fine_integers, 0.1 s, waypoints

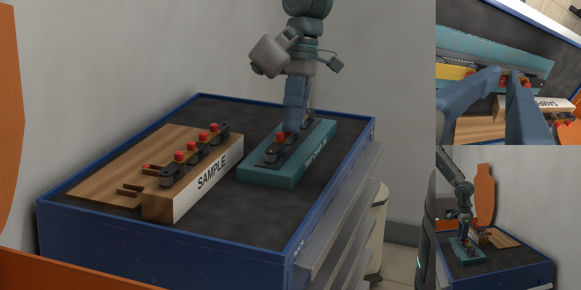R 443 -92 76, 1 29 -96, 6 95 29, 14. Base. Camera 177 1174 558, 29 -88 -38, -95 -32 1
44314,-9239,7617,960,30993,4668,1404,0,0,0

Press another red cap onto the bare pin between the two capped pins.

44189,-9173,6592,954,30991,4679,4,37,-1,1
